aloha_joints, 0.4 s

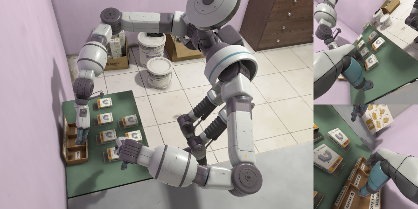R joints 120 25 -106 89 87 -34 -24, 817 88 889, 33 -5 -94, 12 99 -1, 94, tips 21 0 153, 30 115 155, 6 115 154. L joints 71 67 -41 109 101 -69 -67, 650 313 922, 25 -1 -97, 5 100 0, 52, tips 21 -9 153, 21 -107 154, 9 -54 93. Torso joints 420. Base. Camera 727 979 2036, -23 -63 -74, -95 31 3
[1.243, 1.169, -0.721, 1.907, 1.771, -1.207, -1.170, 0.43, 0.021, -0.009, 0.153, 0.021, -0.107, 0.154, 0.009, -0.054, 0.093, 2.092, 0.439, -1.843, 1.545, 1.511, -0.597, -0.411, 0.79, 0.021, 0.000, 0.153, 0.030, 0.115, 0.155, 0.006, 0.115, 0.154, 0.420, 0.000, 0.000, 0.000]

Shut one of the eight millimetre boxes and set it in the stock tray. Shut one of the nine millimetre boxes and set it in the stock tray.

[1.243, 1.169, -0.721, 1.907, 1.771, -1.207, -1.170, 0.68, 0.021, 0.008, 0.154, 0.027, -0.123, 0.155, 0.006, -0.087, 0.142, 2.092, 0.438, -1.842, 1.544, 1.513, -0.597, -0.413, 0.79, 0.021, 0.000, 0.153, 0.030, 0.115, 0.155, 0.006, 0.115, 0.154, 0.420, 0.000, 0.000, 0.000]
